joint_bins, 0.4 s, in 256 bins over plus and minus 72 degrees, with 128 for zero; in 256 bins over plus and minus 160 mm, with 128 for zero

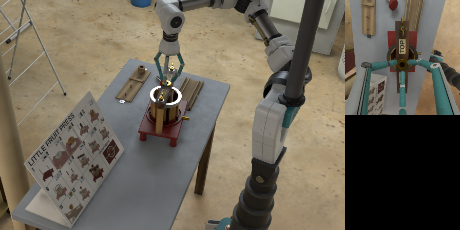R joints 120 35 -107 96 -69 88 68, 504 -87 251, 0 0 -100, -98 20 0, 34, tips 0 -24 199, 20 12 199, -19 12 199. Torso joints 334. Base. Camera -194 1241 1378, 33 -67 -66, -87 -50 7

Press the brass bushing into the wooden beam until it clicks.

131 127 128 127 131 130 127 63 128 126 128 131 129 128 125 129 128 128 128 128 128
